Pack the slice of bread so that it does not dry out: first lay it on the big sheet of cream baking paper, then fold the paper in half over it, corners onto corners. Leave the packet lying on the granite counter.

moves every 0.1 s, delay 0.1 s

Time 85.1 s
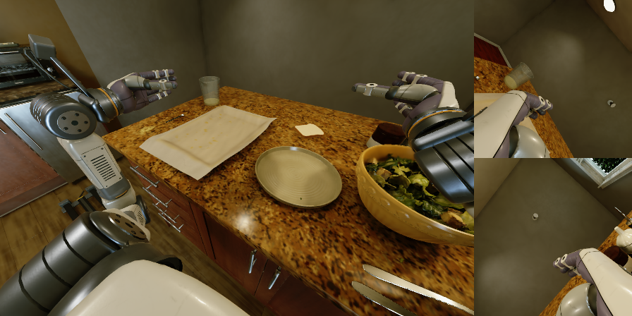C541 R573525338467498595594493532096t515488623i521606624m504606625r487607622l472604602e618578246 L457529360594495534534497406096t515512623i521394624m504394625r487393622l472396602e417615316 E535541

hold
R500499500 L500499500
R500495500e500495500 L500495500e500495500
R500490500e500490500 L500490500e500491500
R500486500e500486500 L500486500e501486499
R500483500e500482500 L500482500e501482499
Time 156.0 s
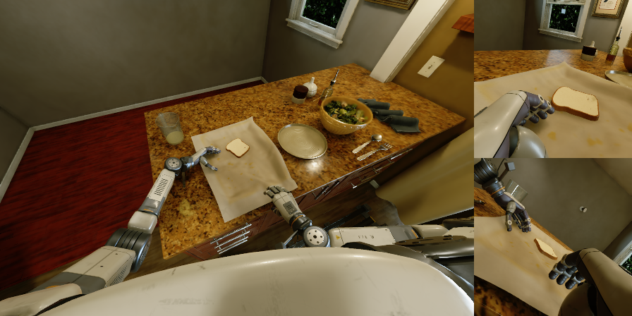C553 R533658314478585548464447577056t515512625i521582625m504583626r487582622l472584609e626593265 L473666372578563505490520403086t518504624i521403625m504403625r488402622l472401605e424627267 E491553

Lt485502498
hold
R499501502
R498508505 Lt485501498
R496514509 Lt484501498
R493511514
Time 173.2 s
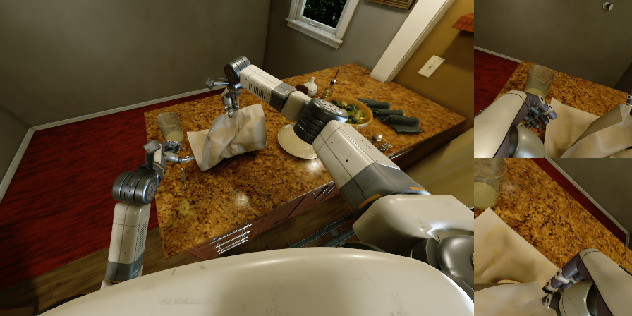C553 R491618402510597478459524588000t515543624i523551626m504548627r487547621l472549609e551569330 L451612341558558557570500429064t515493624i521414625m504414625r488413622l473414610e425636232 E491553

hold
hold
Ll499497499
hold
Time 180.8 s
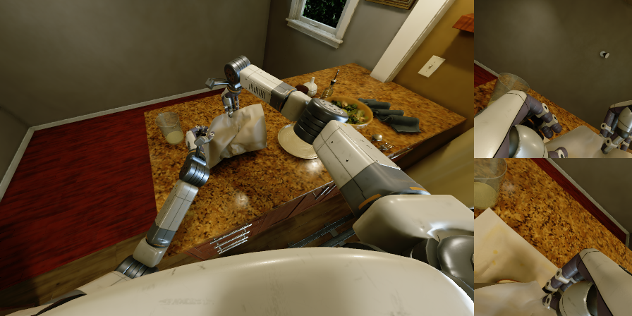C553 R491618402510597478459524588000t515543624i523551626m504548627r487547621l472549609e551569330 L469615370549531581582514445016t515471624i521440625m504440625r488439622l472410609e430635249 E491553

Lt500496500i500505500m500505500r500505500
Lt500496500i500506500m500505500r500506500
Lt500496500i500506500m500505500r500506500
Lt500496500i500506499m500505500r500506500
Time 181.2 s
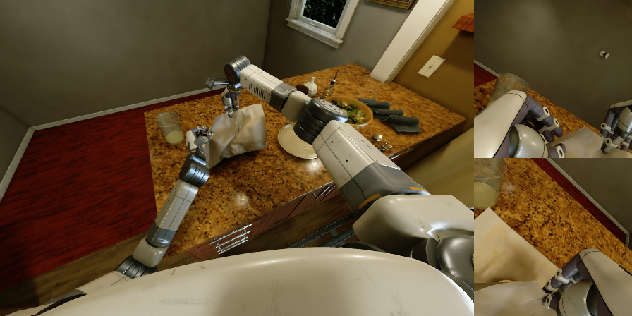C553 R491618402510597478459524588000t515543624i523551626m504548627r487547621l472549609e551569330 L469615370549531581582514445006t515467624i521447626m504446625r488446622l472410609e430635249 E491553

Lt500496500i500506498m500505500r500506500
Lt500496500i500504499m500505500
Lt500495500
Lt500494500
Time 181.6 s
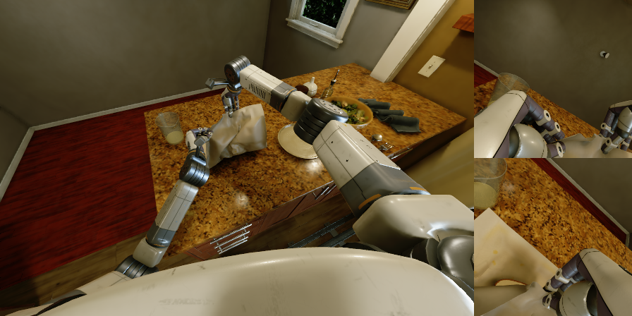C553 R491618402510597478459524588000t515543624i523551626m504548627r487547621l472549609e551569330 L469615370549531581582514445000t515464625i521451625m504452626r488452622l472410609e430635249 E491553

Lt500493499
Lt500491499m500502499
Lt501491497m500503498
Lt502485494i499508497m500505497
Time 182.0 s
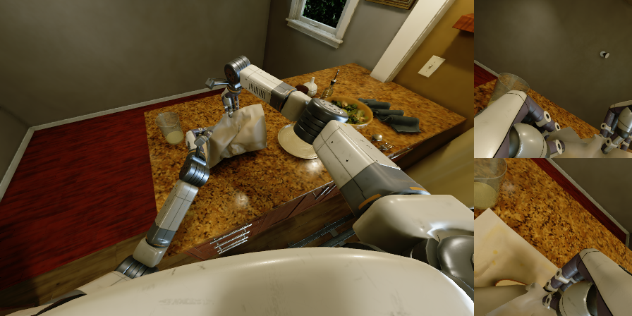C553 R491618402510597478459524588000t515543624i523551626m504548627r487547621l472549609e551569330 L469615370549531581582514445000t514462626i522450626m504451626r488453622l472410609e430635249 E491553

Lt503479491i498512495m501507496
hold
hold
hold
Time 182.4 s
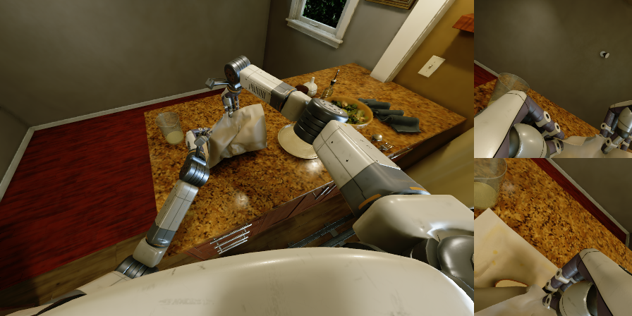C553 R491618402510597478459524588000t515543624i523551626m504548627r487547621l472549609e551569330 L469615370549531581582514445000t513460625i520450625m504452626r488453622l472410609e430635249 E491553

hold
hold
hold
hold
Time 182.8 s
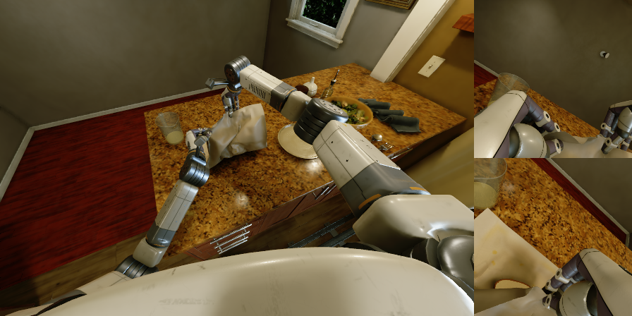C553 R491618402510597478459524588000t515543624i523551626m504548627r487547621l472549609e551569330 L469615370549531581582514445000t513460625i520451625m505452626r488453622l472410609e430635249 E491553

hold
hold
Lt504480493
hold
hold
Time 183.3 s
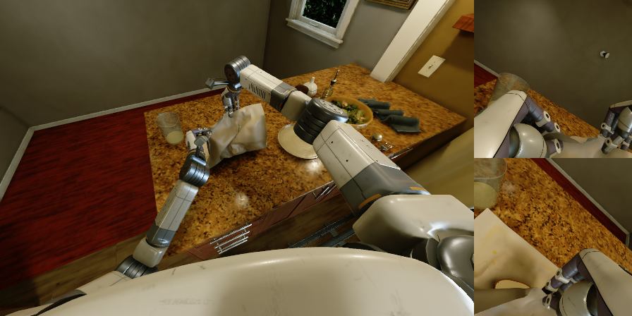C553 R491618402510597478459524588000t515543624i523551626m504548627r487547621l472549609e551569330 L469615370549531581582514445000t513460625i520450625m505451626r488453622l472410609e430635249 E491553

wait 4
L496502503499502495500e488497504
L491503506498505490500e476494506
L486504508496508486500
L484504509496509485500
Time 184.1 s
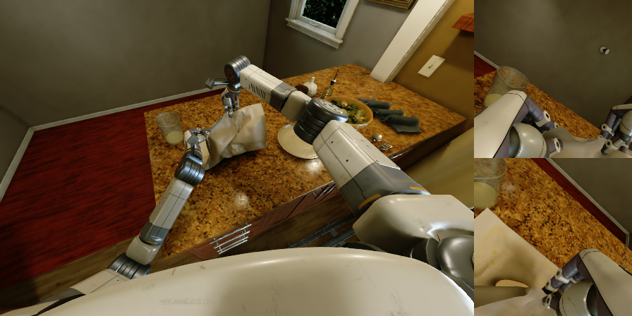C553 R491618402510597478459524588000t515543624i523551626m504548627r487547621l472549609e551569330 L467616372558527577580502440000t513460625i520450625m505451626r488453622l472410609e422632251 E491553

L484504510496509484500
L485504510496509484500
L487505511496509485500
L487506511496509485500
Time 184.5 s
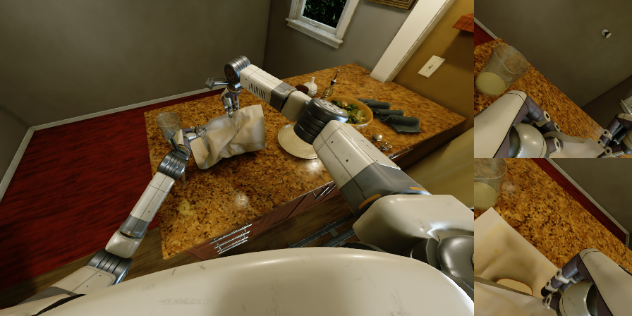C553 R491618402510597478459524588000t515543624i523551626m504548627r487547621l472549609e551569330 L461617376572516567569481430000t513459625i520450625m505451626r488453622l472410609e410628254 E491553

L487507512496509484500
L488507512496509484500
L489507513495509484500
L490508513495509485500
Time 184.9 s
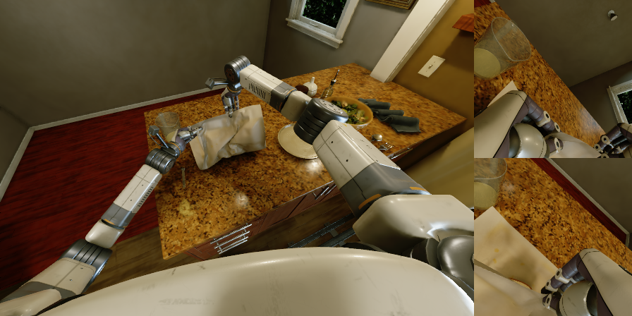C553 R491618402510597478459524588000t515543624i523551626m504548627r487547621l472549609e551569330 L457619381583501556552462424000t513459625i520450625m505451626r488453622l472410609e398619259 E491553

L490508512496508486500
L491507511497507487500
L492505507498505492500
L495502503499502497500
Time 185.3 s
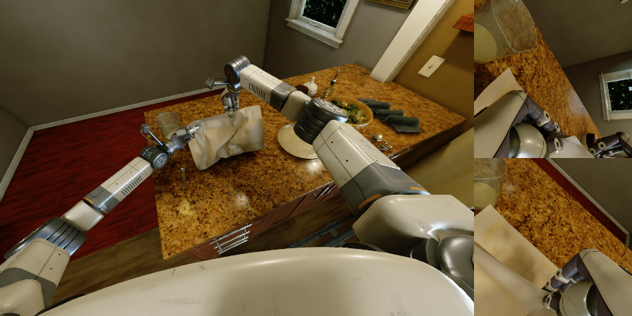C553 R491618402510597478459524588000t515543624i523551626m504548627r487547621l472549609e551569330 L453621385587488548537451421000t513459625i520449626m505451626r488453622l472410609e387604268 E491553

L499501499
hold
hold
hold
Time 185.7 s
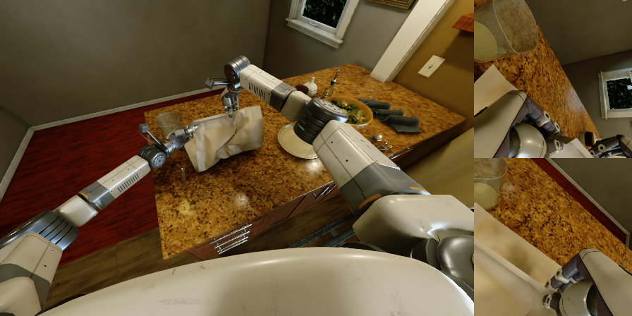C553 R491618402510597478459524588000t515543624i523551626m504548627r487547621l472549609e551569330 L453621385587488548536450421000t513459625i520449626m505451626r488453622l472410609e386603269 E491553

hold
hold
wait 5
Rt502516493m500494496
Rt501508496i498496498m500501498r500506501l499505501
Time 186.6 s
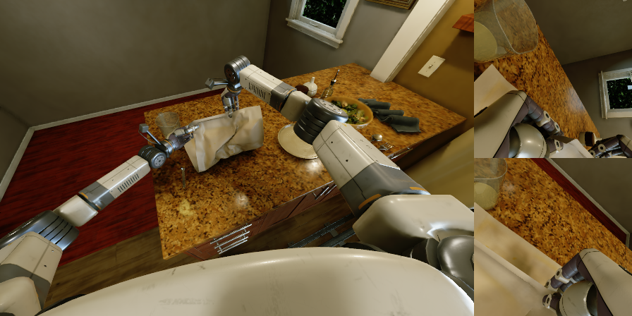C553 R491618402510597478459524588000t515543624i523551626m504548626r487547621l472549609e551569330 L453622385587488548536450421000t513459625i520449626m505451626r488453622l472410609e386603269 E491553

Rt500492500i499509500m500516501r499517501l498514501
Rt500480501i499517501m501520501r500520501l499520501
Rt500478501i499519499m500521500r500518500l500515500
Rt500485500i499513499m500511498r501510499l501508499
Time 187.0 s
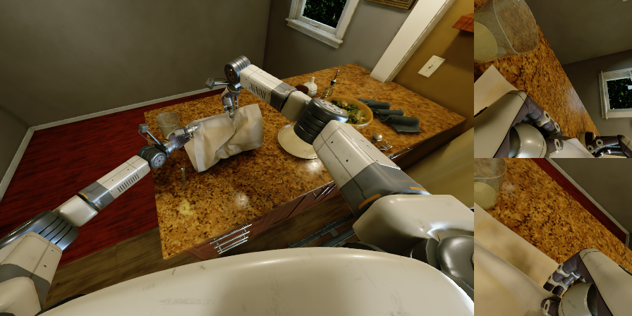C553 R491618402510597478459525588024t515527625i521567626m504567627r487567622l471568610e551569330 L453622385587488548536450421000t513459625i520449626m505451626r488453622l472410609e386603269 E491553

Rt500495500i500505499r501505499l502506499
hold
Rr500501500
R501497497501500501500
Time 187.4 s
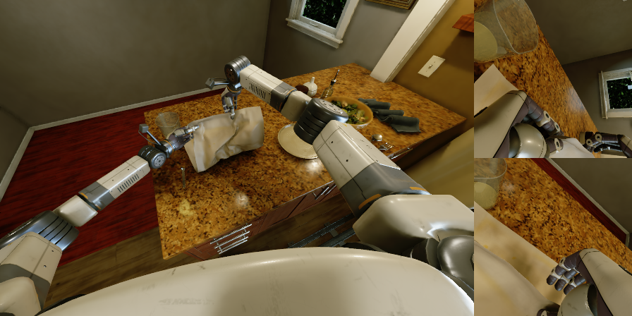C553 R491618402510597478459524588034t515522625i521572625m504572625r488572622l473573609e551569330 L453622385587488548536450421000t513459625i520449626m505451626r488453622l472410609e386603269 E491553

R502495494503500501500
R504494492503500501500
R504494492503500501500
R504493493503500501500
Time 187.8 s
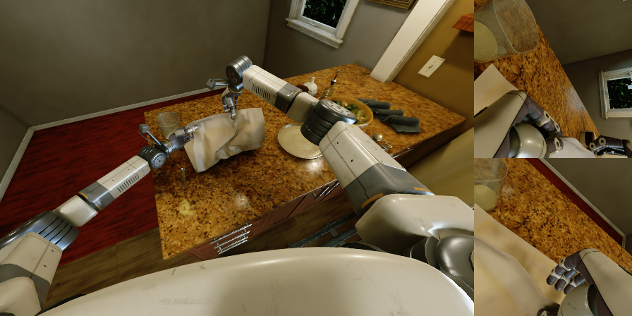C553 R492616399509598482459520589034t515522625i521572625m504572625r488572622l473573609e558570330 L453622385587488548536450421000t513459625i520449626m505451626r488453622l472410609e386603269 E491553

R503492493502500502500
R504486492503500502500
R505479491505500503500
R506473490507500503500
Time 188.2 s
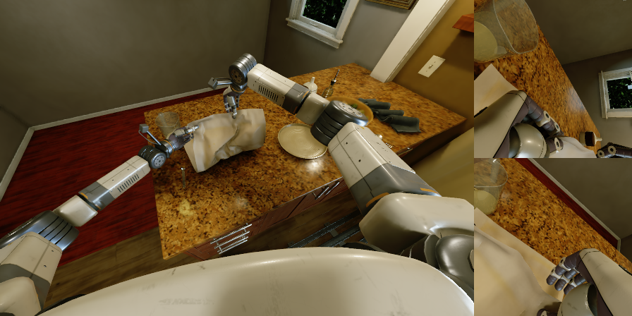C553 R494610396506599488458514590034t515522625i521572625m504572625r488572622l473573609e566570329 L453622385587488548536450421000t513459625i520449626m505451626r488453622l472410609e386603269 E491553

R507471490507500503500e524491497
R510472487508500504500
R515474484510500505500
R523478479513500506500
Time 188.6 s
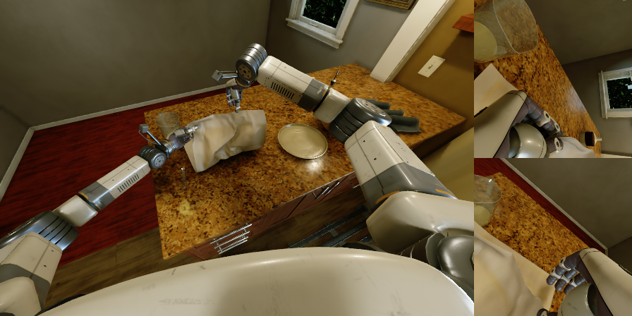C553 R498598391500600501458499591034t515522625i521572625m504572625r488572622l473573609e578568326 L453622385587488548536450421000t513459625i520449626m505451626r488453622l472410609e386603269 E491553

R531481475515500507500
R535486472516500508500
R535491470516500508500
R534499470516499508500
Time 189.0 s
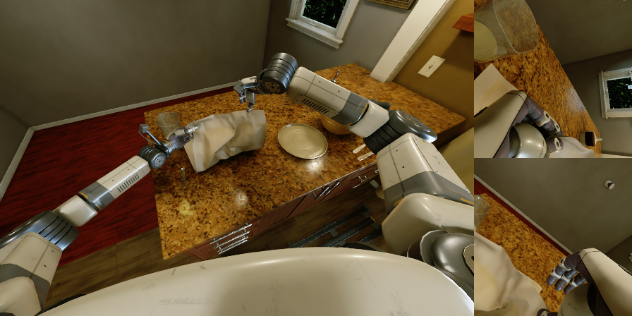C553 R511592381489596524460473588034t515522625i521572625m504572625r488572622l473573609e600572315 L453622385587488548536450421000t513459625i520449626m505451626r488453622l472410609e386603269 E491553

R534507471516499508500
R533515472515500507500
R532519473514500507500
R532522473513500507500
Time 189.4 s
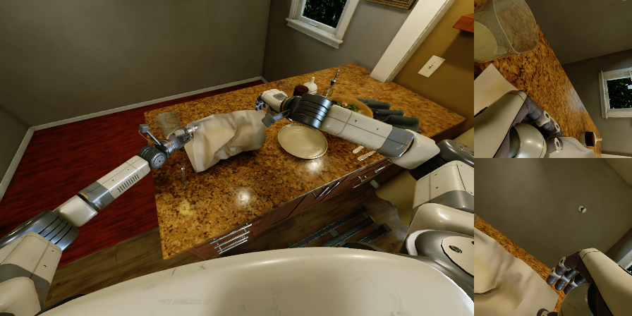C553 R525596369479586546464450579034t515522625i521572625m504572625r488572622l473573609e620576294 L453622385587488548536450421000t513459625i520449626m505451626r488453622l472410609e386603269 E491553

R532521474513500506500e531494450
R527519478512500505500e524490459
R521515483510500504500e516491469
R511509490
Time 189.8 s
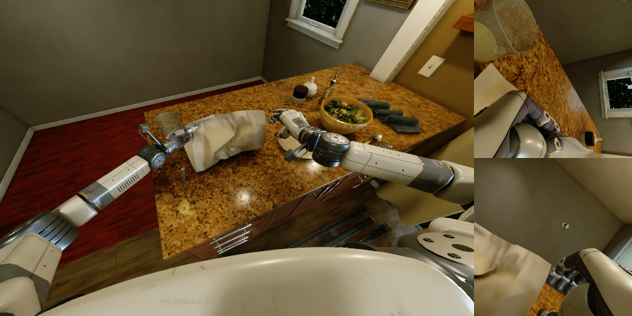C553 R536604360473575560468434568034t515522625i521572625m504572625r488572622l473573609e630573276 L453622385587488548536450421000t513459625i520449626m505451626r488453622l472410609e386603269 E491553

hold
R500501501500500500500
hold
hold
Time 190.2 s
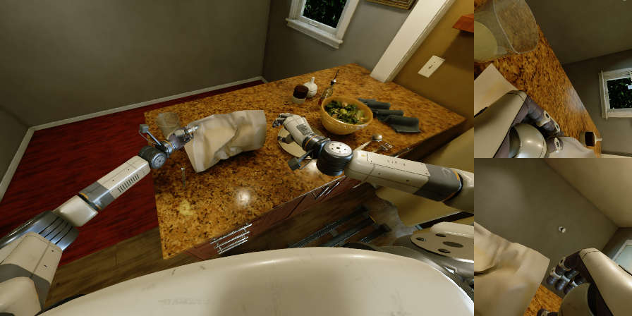C553 R537605359472575561469433568034t515522625i521572625m504572625r488572622l473573609e631573274 L453622385587488548536450421000t513459625i520449626m505451626r488453622l472410609e386603269 E491553

hold
hold
R500499500
R500498499
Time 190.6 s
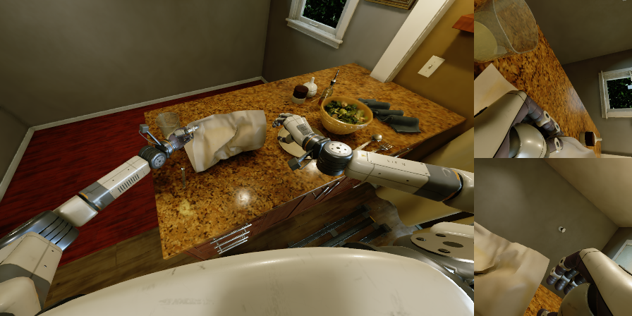C553 R537605359472575561469433568034t515522625i521572625m504572625r488572622l473573609e631573275 L453622385587488548536450421000t513459625i520449626m505451626r488453622l472410609e386603269 E491553

R501498498
hold
hold
hold
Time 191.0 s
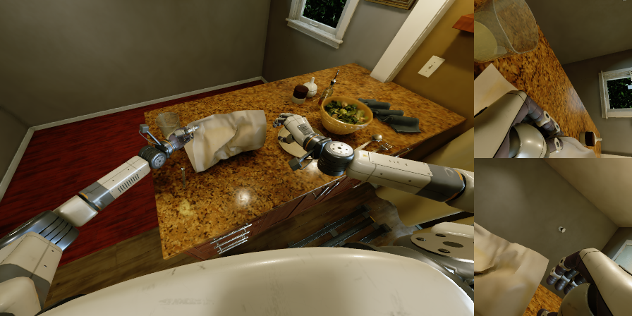C553 R538604359472575561469433568034t515522625i521572625m504572625r488572622l473573609e632572274 L453622385587488548536450421000t513459625i520449626m505451626r488453622l472410609e386603269 E491553

hold
Rt508503500i500507501m500502501
Rt533518496i501524499m500516504r499508501l499502500
Rt549539482i503548489m500542501r498525501l496510499
Rt543556466i504556477m500563488r496556489l491529492
Rt513561456i504545475m501556480r496556482l489541482
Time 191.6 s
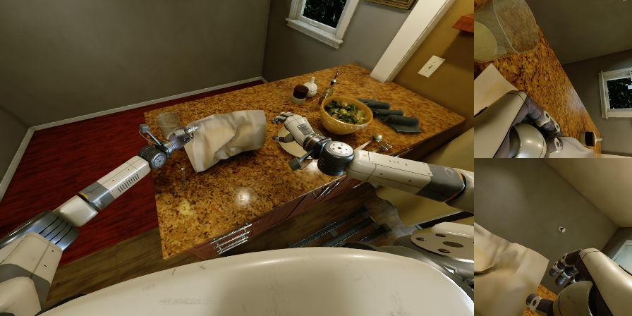C553 R538604359472575561469433568042t558547616i523608621m504601629r486589623l470580609e632572274 L453622385587488548536450421000t513459625i520449626m505451626r488453622l472410609e386603269 E491553

Rt489546466m501538477r498538481l492533482
Rt490523481i501510490r499515489l496520484
Rt495509492m500508491r499510491
Rt496504497i500500499r499507493l499504495
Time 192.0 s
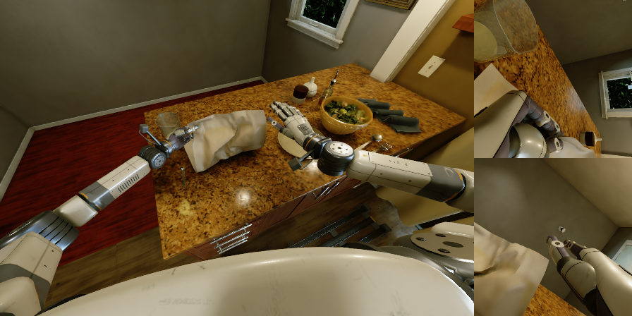C553 R538604359472575561469433568030t560601575i526642599m505651605r483639604l461620589e632572274 L453622385587488548536450421000t513459625i520449626m505451626r488453622l472410609e386603269 E491553

R498506495496500498500t495502500i500499500m500502498
R496514488491500496500t496501501i501503496
R494521483487500494500
R494524481485500493500
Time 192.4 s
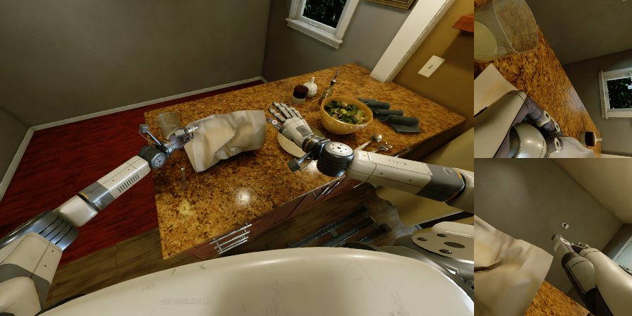C553 R537608355475580554466440573028t556604574i526640602m505654602r482644598l460622585e631572275 L453622385587488548536450421000t513459625i520449626m505451626r488453622l472410609e386603269 E491553

R493525480484499493500i500503496
R494525480484500492500
R492524489485500493500i500499500
R489521502487500494500i500503496
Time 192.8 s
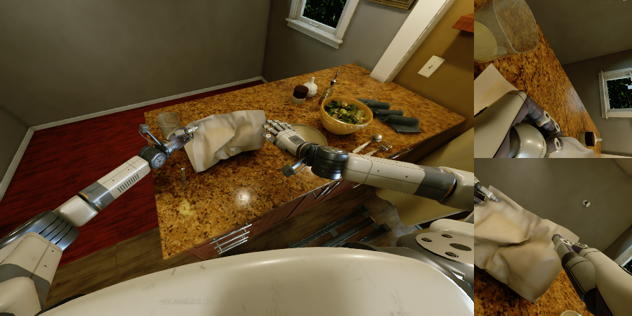C553 R534619346485593534461463584028t556604574i526640601m505654602r482645598l460622585e628576280 L453622385587488548536450421000t513459625i520449626m505451626r488453622l472410609e386603269 E491553

R488514515491500496500
R488507523495500498500
R489503527498500499500
R489502528499500499500
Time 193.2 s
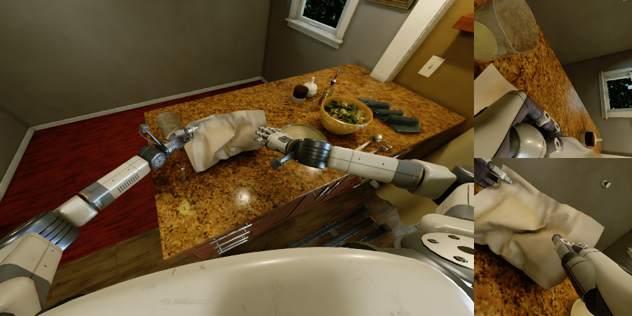C553 R530625352489597523459475588028t556604574i526641601m505654602r482645598l460622585e621582289 L453622385587488548536450421000t513459625i520449626m505451626r488453622l472410609e386603269 E491553

R489502528i500499500
R489504527499500500500i501503496e484505519
R490505527499500499500
R491505526499500499500
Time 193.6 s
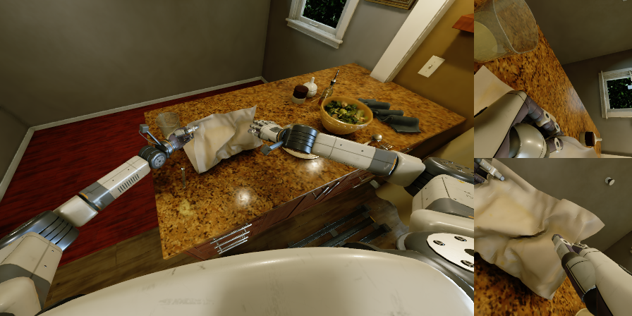C553 R525626364490597521459477588028t556604574i526639602m505654602r482645598l460622585e614584297 L453622385587488548536450421000t513459625i520449626m505451626r488453622l472410609e386603269 E491553

R491507525498500499500
R492508525i500503496
R492509525i500499500
R492511524499500500500i500503496
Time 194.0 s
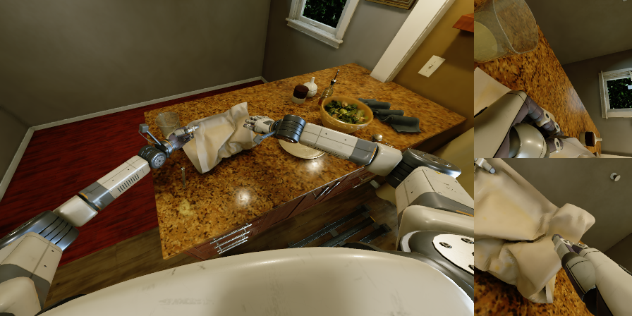C553 R521629375492598519458480589028t556604574i527641600m504654602r482645598l460622585e607586303 L453622385587488548536450421000t513459625i520449626m505451626r488453622l472410609e386603269 E491553

R492512522
R493511520
R495508513i500503496
R498503506
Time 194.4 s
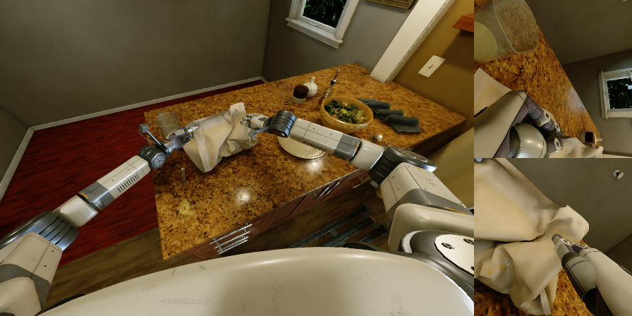C553 R518634384492598517458481589028t556604574i527641600m504654602r482645598l460622585e601589307 L453622385587488548536450421000t513459625i520449626m505451626r488453622l472410609e386603269 E491553

R500500501500500499500i500499500
Ri500500499
R500500499500500500500i500504495
Ri500506492
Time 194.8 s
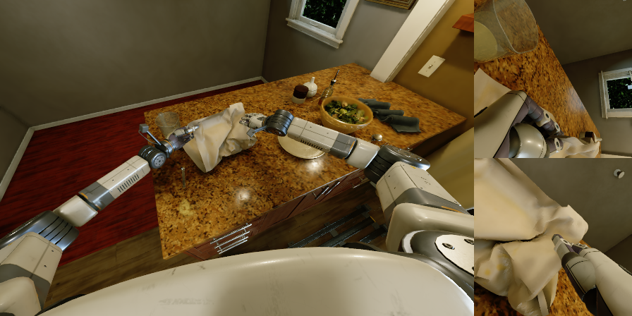C553 R518634385492598517458481589027t556604574i526639603m504653602r482645598l460622585e601589308 L453622385587488548536450421000t513459625i520449626m505451626r488453622l472410609e386603269 E491553

Ri500506492
Ri500503496
Ri500499500
hold
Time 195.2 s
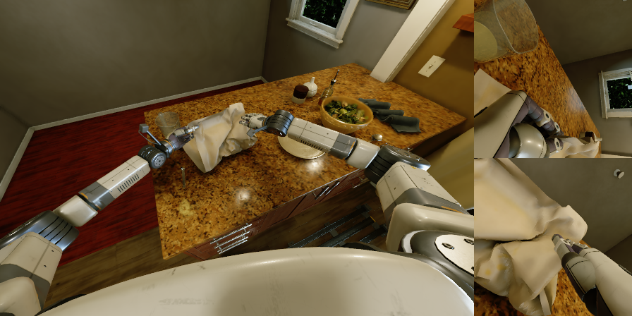C553 R518634385492598517458481589029t556604574i526642599m504653602r482645598l460622585e601589307 L453622385587488548536450421000t513459625i520449626m505451626r488453622l472410609e386603269 E491553

Ri500499500
Ri501504495
Ri501505493
Ri501506492
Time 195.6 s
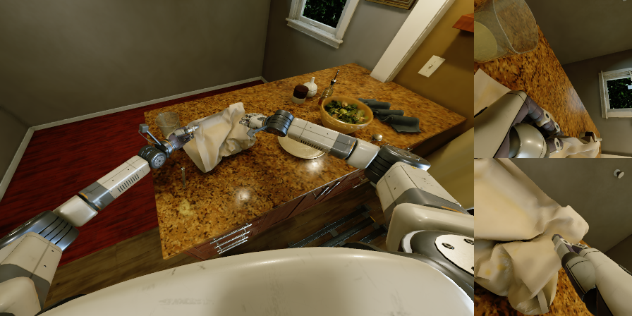C553 R518634385492598517458481589028t556604574i527640602m504653602r482645598l460622585e601589307 L453622385587488548536450421000t513459625i520449626m505451626r488453622l472410609e386603269 E491553

Ri500504495
Ri500499500
Ri500499500
Ri500499500
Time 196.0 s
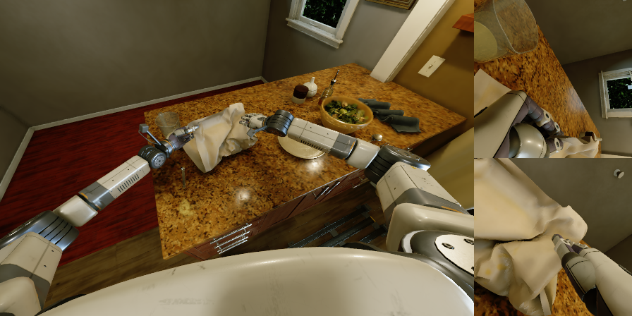C553 R518634385492598517458481589028t556604574i527640601m504653602r482645598l460622585e601589307 L453622385587488548536450421000t513459625i520449626m505451626r488453622l472410609e386603269 E491553

Ri500504495
Ri500505493
Ri500506492
Ri500504495
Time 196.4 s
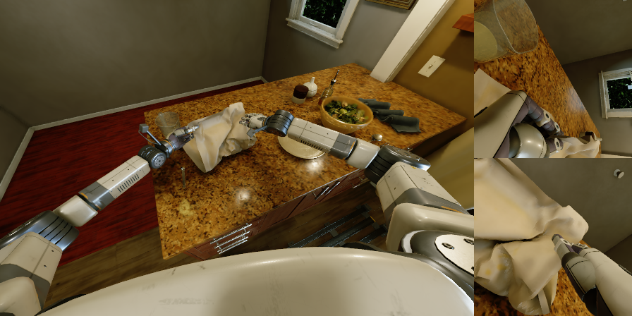C553 R518634385492598517458481589028t556604574i527641600m504653602r482645598l460622585e601589307 L453622385587488548536450421000t513459625i520449626m505451626r488453622l472410609e386603269 E491553

Ri500499500
Ri500499500
Ri500499500
Ri500505494
